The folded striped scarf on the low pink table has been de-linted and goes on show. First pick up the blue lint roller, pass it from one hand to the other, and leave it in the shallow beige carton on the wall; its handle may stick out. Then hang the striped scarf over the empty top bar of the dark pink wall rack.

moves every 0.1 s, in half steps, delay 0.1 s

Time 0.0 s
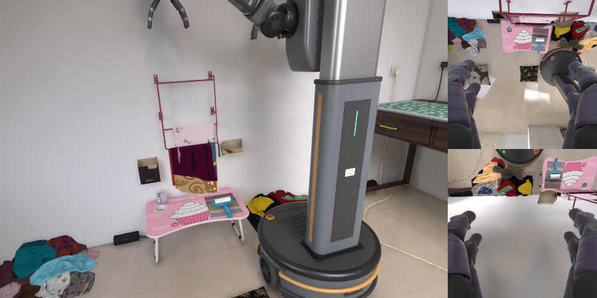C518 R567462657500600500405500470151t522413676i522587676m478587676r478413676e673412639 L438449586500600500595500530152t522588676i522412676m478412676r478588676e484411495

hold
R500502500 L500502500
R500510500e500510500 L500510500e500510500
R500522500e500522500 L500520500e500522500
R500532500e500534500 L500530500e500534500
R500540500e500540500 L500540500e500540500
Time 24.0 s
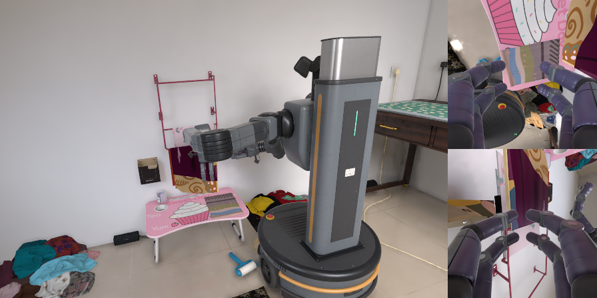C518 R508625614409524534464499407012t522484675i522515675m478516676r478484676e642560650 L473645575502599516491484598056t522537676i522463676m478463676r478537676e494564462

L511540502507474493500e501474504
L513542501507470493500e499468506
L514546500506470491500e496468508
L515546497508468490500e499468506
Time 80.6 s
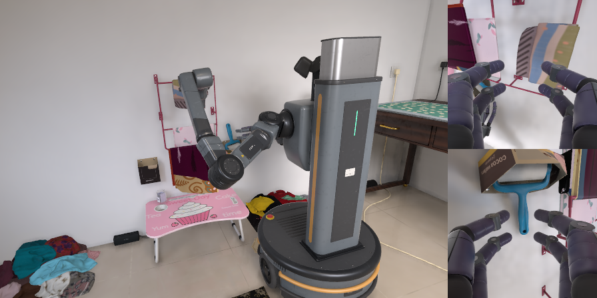C518 R524605647424520562436496423039t522471676i522529676m478530676r478471676e662551651 L463536584473539588488408537060t522540676i522461676m478461676r478540675e501590461

L504498485
hold
hold
hold
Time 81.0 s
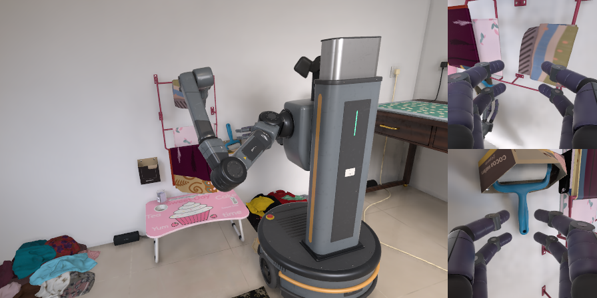C518 R524605647424520562436496423039t522471676i522529676m478530676r478471676e662551651 L463536581473539588488408537060t522540676i522461676m478461676r478540675e503592460

hold
hold
hold
hold
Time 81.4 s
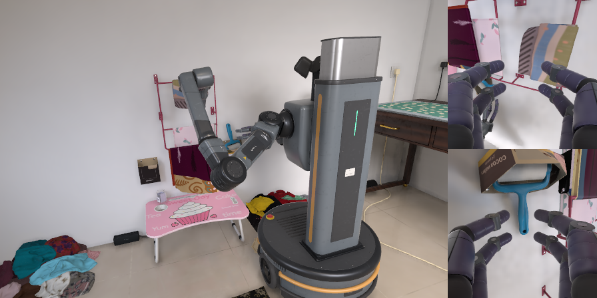C518 R524605647424520562436496423039t522471676i522529676m478530676r478471676e662551651 L463536581473539588488408537060t522540676i522461676m478461676r478540675e503592460

hold
hold
hold
hold
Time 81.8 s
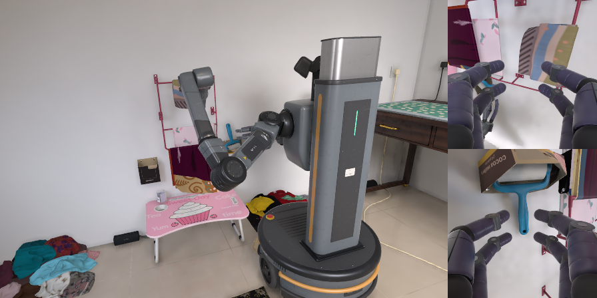C518 R524605647424520562436496423039t522471676i522529676m478530676r478471676e662551651 L463536581473539588488408537060t522540676i522461676m478461676r478540675e503592460

done
